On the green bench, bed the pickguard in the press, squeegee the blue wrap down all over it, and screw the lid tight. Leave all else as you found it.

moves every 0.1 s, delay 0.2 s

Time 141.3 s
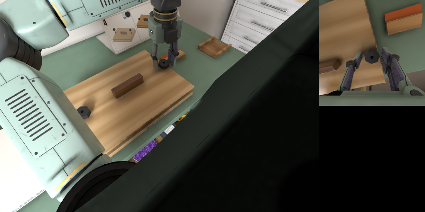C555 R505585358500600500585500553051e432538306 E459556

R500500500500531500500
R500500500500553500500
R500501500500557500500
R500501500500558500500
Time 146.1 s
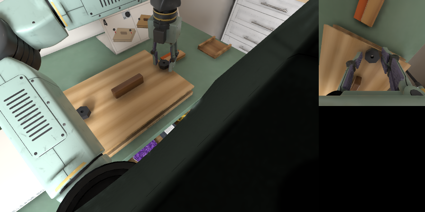C555 R505585358500600500596500472051e432538306 E459556

R500500500500443500500e501497499
R500500500500443500500e500502501
R500499500500451500479e500500500
R500500500500489500500
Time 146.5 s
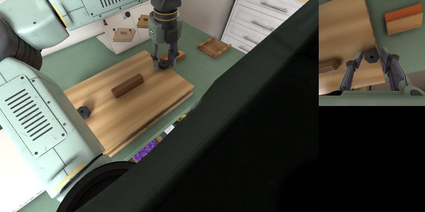C555 R505586358500600500585500553051e432538306 E459556

R500500500500532500500
R500500500500552500500
R500500500500557500500
R500500500500557500500
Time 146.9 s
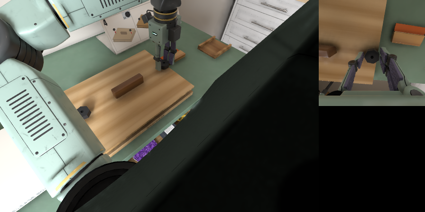C555 R505585358500600500574500568040e432540307 E459556

R500500500500557500500e501507504
R500500500500556500500
R500500500500556500500e499499499
R500500500500556500500
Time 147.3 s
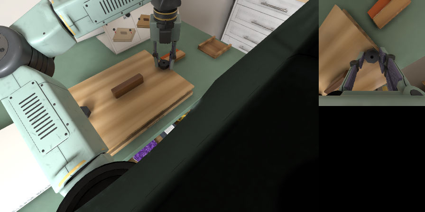C555 R505585358500600500600500490038e432546310 E459556

R500500500500558500500e500496498
R500500500500558500500
R500500500500556500500e500500500
R500500500500556500500e500498499
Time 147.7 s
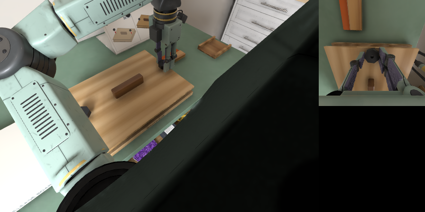C555 R505585358500600500560500420037e432547310 E459556

R500500500500557500500e500495498
R499500500500556500500e499499499
R499500500500557500500e500502501
R499500500500557500500e500500500
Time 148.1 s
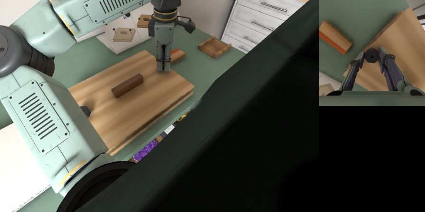C555 R505585358500600500482500402037e432546310 E459556

R499500500500557500500e500500500
R499500500500557500500e500497499
R499500500500556500500
R499500500500557500500e500499499
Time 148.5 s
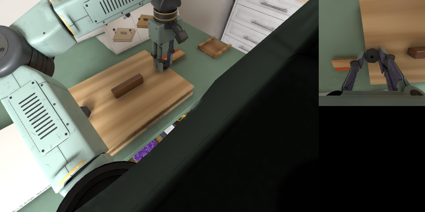C555 R505586358500600500414500448037e431547310 E459556

R499500500500557500500
R499500500500558500500e499509503
R499500500500553500500
R499500500500533500500
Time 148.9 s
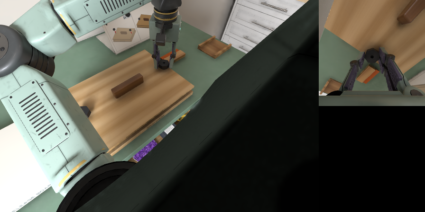C555 R505585358500600499404500529037e432547310 E459556

R499500500500513500500
hold
hold
R499500500500477500514
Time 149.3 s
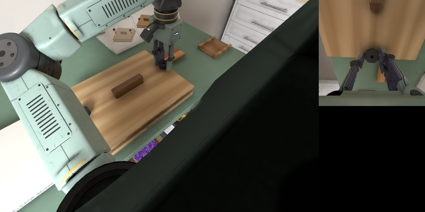C555 R505586358500600500430500572037e432551312 E459556

R499500500500453500500
R499500500500442500500
R500500500500443500500
R500499500500443500500
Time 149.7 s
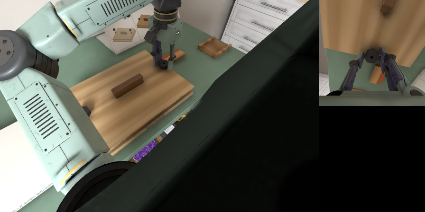C555 R505586358500600500407500536047e432546310 E459556

R500499500500444500500
R500499500501443500500
R500500500500443500500e500491495
R500500500500443500500e499503501
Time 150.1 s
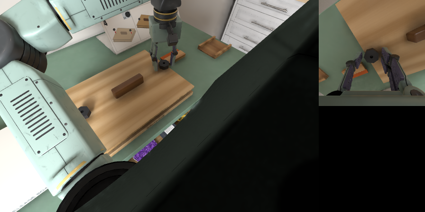C555 R505585358500600500406500465051e432540307 E459556

R500501501500444500500e499503501
R500500500500443500500e499502500
R500499500500443500500e500498498
R500500500500444500500e500499499
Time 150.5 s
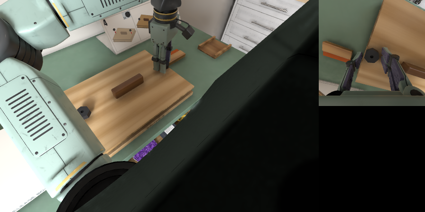C555 R505586358500600500463500407051e432538306 E459556

R500500500500443500500e500498499
R500500500500442500500e499504502
R500500500500444500500e500500500
R500500500500444500500e500502501
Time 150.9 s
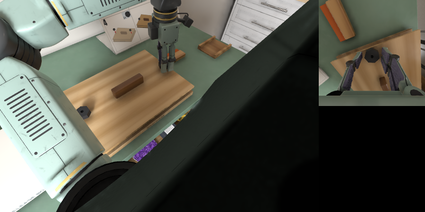C555 R505585358500600500545500411051e432538306 E459556

R500500500500444501500e500498499
R500500500500444500500e500501501
R500500500500443500500e500497498
R500500500500443500500e500501500
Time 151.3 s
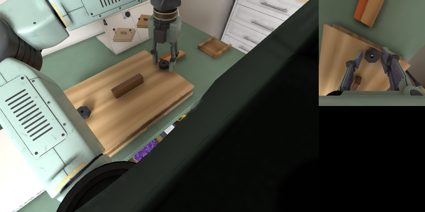C555 R505585358500600500599500483051e432538306 E459556

R500500500500443501500e501497499
R500500500500444500500e500501501
R500500500500450500478e500498499
R500501500500489500500
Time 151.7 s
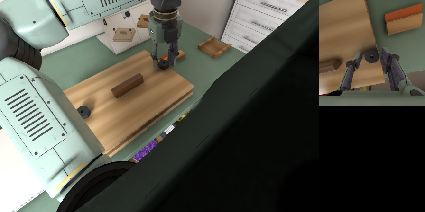C555 R505585358500600500579500561051e432538306 E459556

R500500500500532500500
R500500500500553500500e498522510
R500500500500556500500
R500500500500556500500
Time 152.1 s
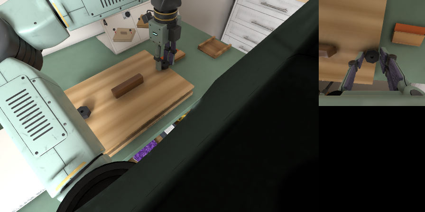C555 R505585358500600500574500568039e432540307 E459556

R500500500500557500500e499505502
R500500500500558500500
R500500500500557500500e500498499
R500500500500557500500
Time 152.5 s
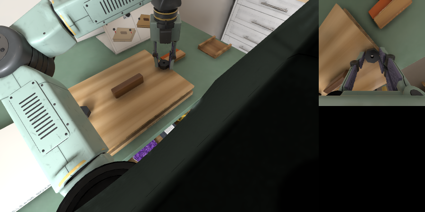C555 R505585358500600500600500491037e432546310 E459556

R500500500500558500500e500500500
R500500500500557500500e499499499
R500500499500557500500e500496498
R500500499500557500500e500498499
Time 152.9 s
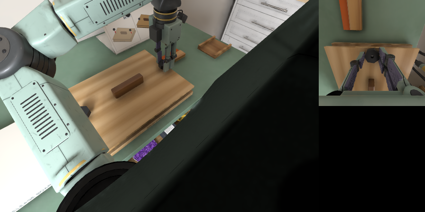C555 R505585358500600500551500414037e432547310 E459556

R500500499500557500500e500503501
R500500499500557500500e500500500
R499500499500556500500e500500500
R499500499500557500500e500497499
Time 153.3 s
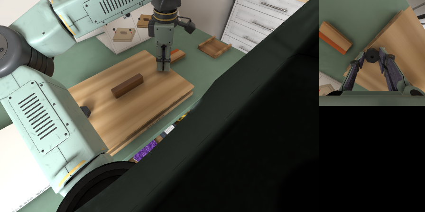C555 R505585358500600500480500402037e431547310 E459556

R499499499500557500500
R499499500500557500500e500500500
R499499500500557500500e500498499
R499499500500555500500e500495498
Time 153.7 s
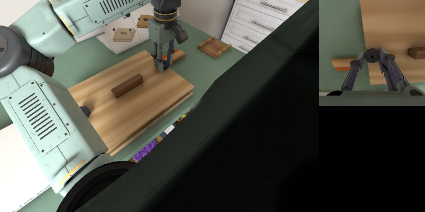C555 R505586358500600500415500448037e431547310 E459556

R499499500500556500500e500500500
R499499500500557500500
R499499500500554500500
R499499500500533500500
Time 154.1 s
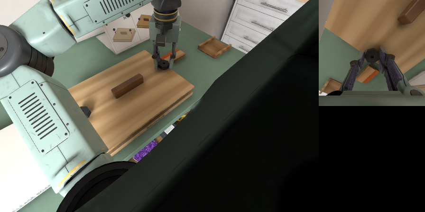C555 R505586358500600500404500527037e432546310 E459556

R499499500500513500500
hold
hold
R499499501500478500514
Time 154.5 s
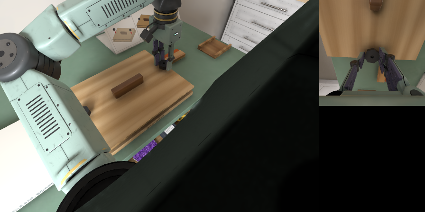C555 R505586358500600500430500572037e432551312 E459556

R499499501500457500500
R499499501500448500500
R500500500500447500500
R500500500500446500500
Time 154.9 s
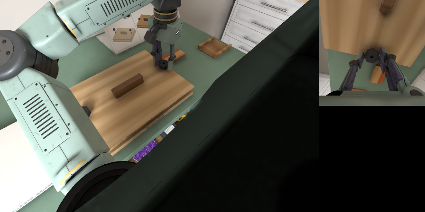C555 R505585358500600500408500540047e432547310 E459556

R500500500500448500500
R500500500500448500500
R500500500500448500500e500491495
R500500500500449500500e500495497
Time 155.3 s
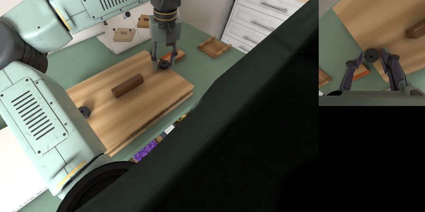C555 R505585358500600500404500473051e432541307 E459556

R500500500500447500500e499502500
R500500500500447500500e500499499
R500500500500448500500e499503501
R500499500500449500500e500498499
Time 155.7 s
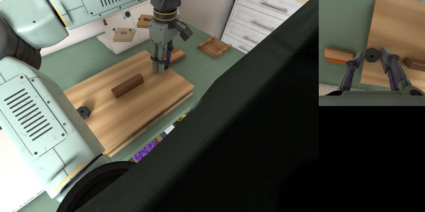C555 R505585358500600500450500414051e432538306 E459556

R500500500500448500500e500499499
R500500500500448500500e500499499
R500500500500447500500e499502501
R500500500500449500500e500500500
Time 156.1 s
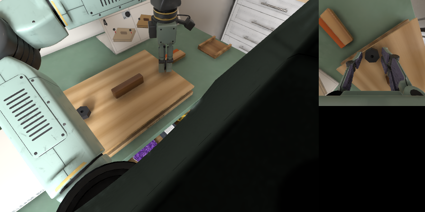C555 R505585358500600500523500403051e432538306 E459556

R500500500500448500500e500501501
R500500500500447501500e500500500
R500500500500454500478e501500501
R500500500500491500500
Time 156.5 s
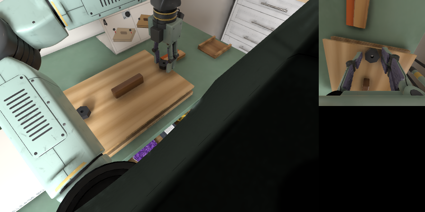C555 R505585358500600500585500447051e432538306 E459556

R500500500500530500500e497517507
R500500500500548500500
R500501500500552500500
R500501500500553500500
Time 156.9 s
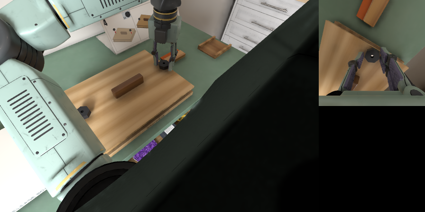C555 R505585358500600500592500462040e432541307 E459556

R499501500500552500500e500503501
R499501500500552500500
R499501500500552500500e499497498
R499500500500552500500
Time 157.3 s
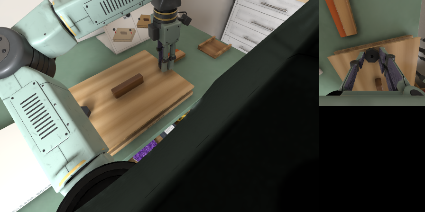C555 R505585358501600500540500408037e432547310 E459556

R499500500500552500500e500498499
R499500500500551500500e500498499
R499500500501553500500e500500500
R499500500501554500500e500498499
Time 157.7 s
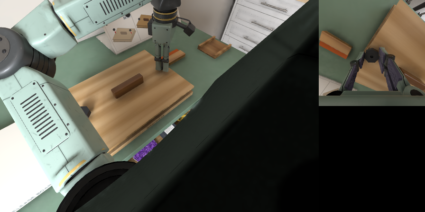C555 R505585358501600500465500406037e431547310 E459556

R499500500500554500500
R499500500500555500500e500498499
R499500499500556501500e500499500
R499500500501554500500e499497498
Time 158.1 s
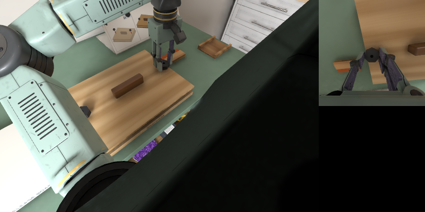C555 R505585358501600500411501454038e431547310 E459556

R499500503500553499500e500500500
R500500502500555500500
R500500500501553500500
R499500500501534499500
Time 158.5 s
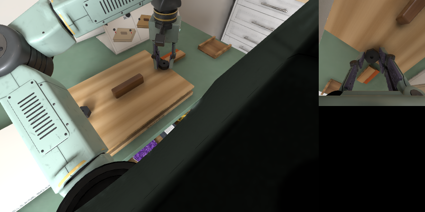C555 R505586358500600499404500529039e432546310 E459556

R500500501500514500500
R500500502
hold
R501500502501501500521
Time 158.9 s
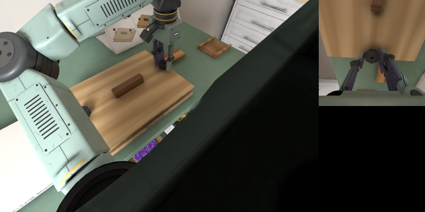C555 R505586357500600499429500571037e432550311 E459556

hold
hold
R500500500
hold
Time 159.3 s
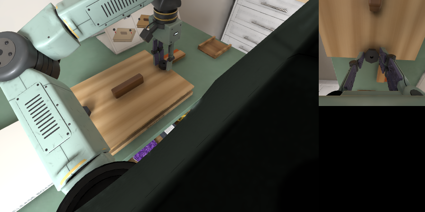C555 R505586358500600500430500571043e432550311 E459556

hold
R500499500
R500496500
R501491500
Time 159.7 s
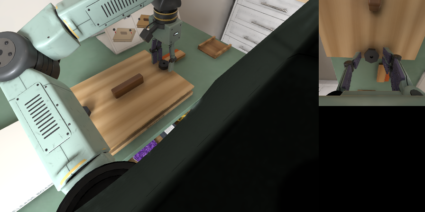C555 R505586358500600500430500572058e432550311 E459556

R503483498
R505477494500500500505
R511476486
R518478479500500500510
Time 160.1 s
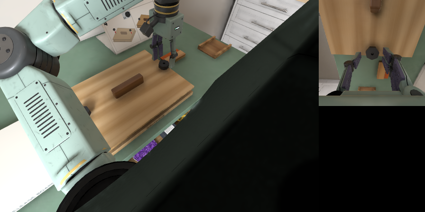C555 R506580357500600500430500572058e433548311 E459556

R525482471
R530484466499500500505e513481501
R529487467
R526489470499500500503
